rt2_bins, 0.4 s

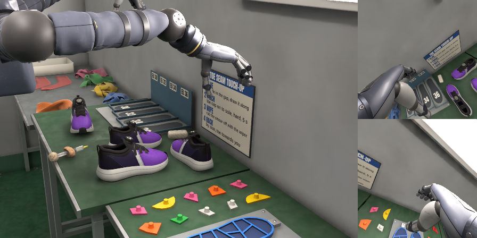R 540 -476 1233, 28 1 -96, 95 -14 28, 76, tips 15 2 125, 21 92 125, 4 92 125, -12 94 122, -28 94 107. L 488 113 1339, 0 0 -100, -100 0 0, 96, tips 15 12 123, 21 -106 124, 4 -106 125, -13 -107 122, -28 -104 102. Base. Camera 8 -1321 1504, 40 85 -34, 90 -43 0

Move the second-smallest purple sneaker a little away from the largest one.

0 141 126 87 129 129 121 55 128 128 128 128 128 128 128 128 128 128 128 128 128 128 128 128 128 128 128 128 128 0 128 128 128 128 128 128 128 128 128 128 128 128 128 128 128 128 128 128
